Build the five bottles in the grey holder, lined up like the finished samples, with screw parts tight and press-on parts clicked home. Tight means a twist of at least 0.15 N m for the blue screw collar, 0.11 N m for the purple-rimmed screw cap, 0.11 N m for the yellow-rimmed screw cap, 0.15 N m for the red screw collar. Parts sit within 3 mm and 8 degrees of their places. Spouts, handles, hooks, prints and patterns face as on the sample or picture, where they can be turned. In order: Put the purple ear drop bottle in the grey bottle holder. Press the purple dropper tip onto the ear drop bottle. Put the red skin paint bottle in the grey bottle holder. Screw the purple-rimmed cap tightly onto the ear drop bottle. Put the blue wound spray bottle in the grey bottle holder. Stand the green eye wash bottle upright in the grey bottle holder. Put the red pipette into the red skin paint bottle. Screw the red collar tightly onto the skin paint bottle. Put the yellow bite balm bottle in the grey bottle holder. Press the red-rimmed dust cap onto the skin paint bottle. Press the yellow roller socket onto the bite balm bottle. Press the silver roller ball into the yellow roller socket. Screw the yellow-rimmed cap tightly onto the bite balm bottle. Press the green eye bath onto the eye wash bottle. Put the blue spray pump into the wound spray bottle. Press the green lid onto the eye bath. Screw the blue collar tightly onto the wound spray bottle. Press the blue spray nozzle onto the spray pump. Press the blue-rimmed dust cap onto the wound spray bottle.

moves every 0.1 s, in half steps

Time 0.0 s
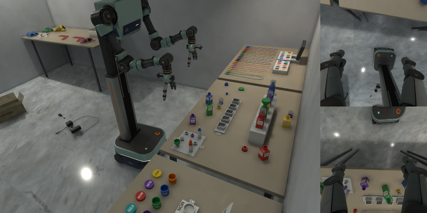C534 R501685567500600500545500590126t500425646i512574647m488574647e430640602 L551671661500600500455500410126t500575645i512426647m488426647e483638694

R497498500 L499498501
R493496496
R486492489500498500500 L497498500
R470488476500496500500
R452482457500494500500
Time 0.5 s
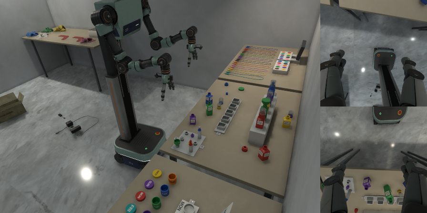C534 R497683563500600500543500590126t500425646i512574647m488574647e428640599 L551671661500600500455500410126t500575645i512426647m488426647e483638694

R438476443500490500500
R429474435500486500500
R427472432500486500500
R425472431500486500500
R429472435500486500500
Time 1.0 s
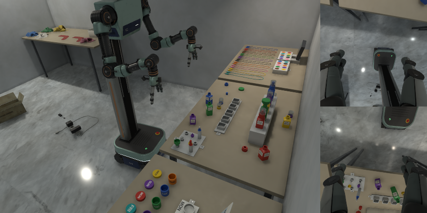C534 R478676545500600500531500595126t500425646i512574647m488574647e409640578 L550671661500600500455500410126t500575645i512426647m488426647e483638694

R432472438500486500500
R438476443500490500500
R449480455500494500500
R465484470
R476490482500498500500
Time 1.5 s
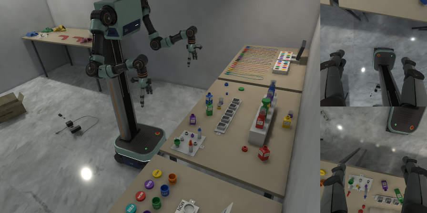C534 R465671532500600500525500597126t500425646i512574647m488574647e391629558 L550671660500600500455500410126t500575645i512426647m488426647e483638694

R490494493
R494496500
hold
hold
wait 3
R497496503
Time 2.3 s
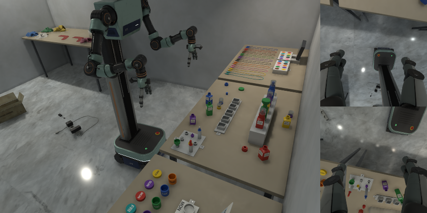C534 R464671532500600500524500597126t500425646i512574647m488574647e389627556 L550671660500600500455500410126t500575645i512426647m488426647e483638694

hold
hold
hold
B501500497
B505499489
B511498479
